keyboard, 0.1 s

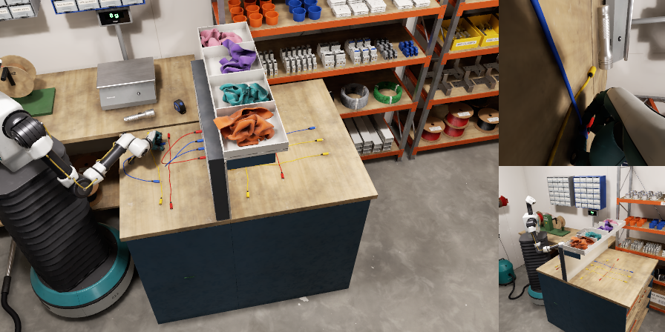R -487 1689 1718, 64 69 35, -42 -7 90, 7, tips 16 31 106, 18 63 108, 6 44 75, -10 40 67, -21 39 60. Base. Camera 1691, -2 73 68, 100 3 0

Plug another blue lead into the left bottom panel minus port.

> x6
